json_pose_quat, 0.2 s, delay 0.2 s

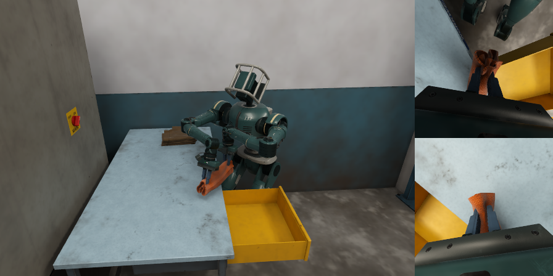R 521 76 905, 33 5 -94, 16 -99 0, 15. L 290 36 905, 6 -1 -100, -16 99 -2, 16. Base. Camera 1370 897 1686, -66 -63 -41, -68 73 -1
{"right": {"position": [0.521, 0.076, 0.905], "rotation": [0.014, -0.982, -0.078, -0.170], "gripper": 0.015}, "left": {"position": [0.290, 0.036, 0.905], "rotation": [0.027, -0.080, 0.996, -0.005], "gripper": 0.016}, "base": [0.000, 0.000, 0.000]}

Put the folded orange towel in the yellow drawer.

{"right": {"rotation": [0.016, -0.982, -0.080, -0.170], "gripper": 0.009}, "left": {"rotation": [0.027, -0.083, 0.996, -0.004], "gripper": 0.009}, "base": [-0.008, -0.003, 0.127]}
